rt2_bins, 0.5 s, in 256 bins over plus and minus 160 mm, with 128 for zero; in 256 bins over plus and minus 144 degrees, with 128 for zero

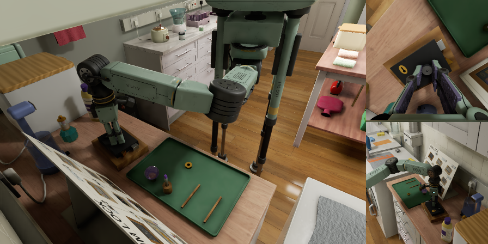R 640 -357 74, 0 0 -100, 82 57 0, 21. Base. Camera 1054 85 549, -72 -33 -61, -37 93 -6

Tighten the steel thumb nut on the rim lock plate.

0 128 128 128 128 128 118 226 128 128 128
